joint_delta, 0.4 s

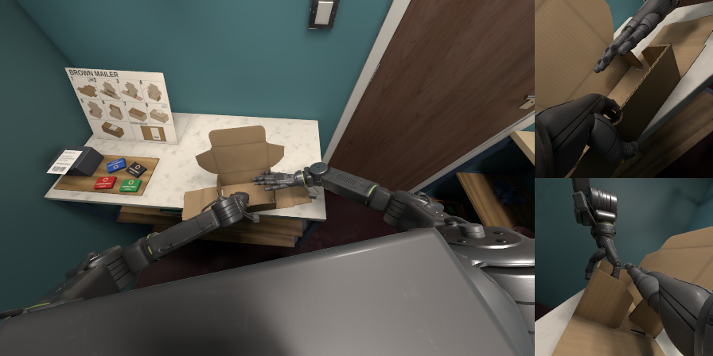R joints 25 39 -59 75 136 -49 -92, 416 -85 25, -12 60 -79, 32 77 55, 25, tips 47 87 62, 23 121 81, 3 129 85, -14 119 86, -33 105 68. L joints 26 29 -73 111 6 -72 60, 374 26 17, -9 2 -100, -95 29 9, 38, tips 13 -17 104, 18 -72 105, 3 -63 105, -10 -60 102, -23 -61 92. Torso joints 815. Base. Camera 115 -14 670, 50 -10 -86, -19 -98 0

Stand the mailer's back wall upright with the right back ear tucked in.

R463483531486496505408499t500500500i500500500m500500500r500502496l499497504 L502497498485515497493497t500499500i499506501m500500500r500500500l500500500 T499 B500500500
